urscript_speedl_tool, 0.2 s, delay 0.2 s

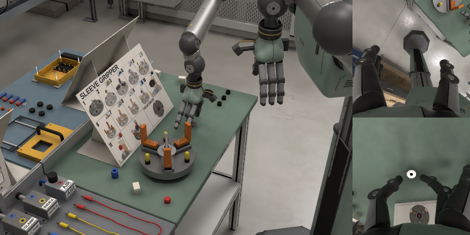R 61 1074 1485, 0 100 0, -50 0 -87, 37, tips 0 -28 145, 23 102 129, 0 27 146, -23 100 131. L 233 679 1090, 0 100 0, -14 0 99, 126, tips 0 76 145, 23 -74 147, 0 -74 147, -23 -74 147. Base. Camera 1119, 0 59 81, 100 1 0

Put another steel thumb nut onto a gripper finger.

speedl(in_tool([-0.001, -0.002, 0.042, 0.02, 0.01, 0.02]), a=5) # right
rq_move(180) # right
set_thumb([0.000, 0.000, 0.000]) # right
set_index([0.000, 0.000, 0.000]) # right
set_middle([0.000, 0.000, 0.000]) # right
set_ring([0.000, 0.000, 0.000]) # right
speedl(in_tool([0.000, 0.000, 0.000, 0.00, 0.00, 0.00]), a=5) # left
rq_move(0) # left
set_thumb([0.000, 0.000, 0.000]) # left
set_index([0.000, 0.000, 0.000]) # left
set_middle([0.000, 0.000, 0.000]) # left
set_ring([0.000, 0.000, 0.000]) # left
set_base([0.000, 0.000, 0.00])
